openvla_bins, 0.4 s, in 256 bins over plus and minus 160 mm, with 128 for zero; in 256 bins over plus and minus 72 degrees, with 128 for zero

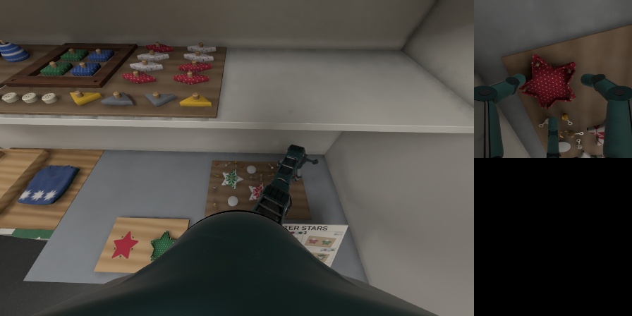R 302 68 895, 0 57 82, -70 59 -40, 102, tips 0 -59 153, 52 30 152, -51 30 152. Base. Camera 832, 0 -56 -83

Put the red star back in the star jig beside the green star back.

128 137 141 129 127 129 177 128 128 128 128 128 128 128 128 128 128 128 128
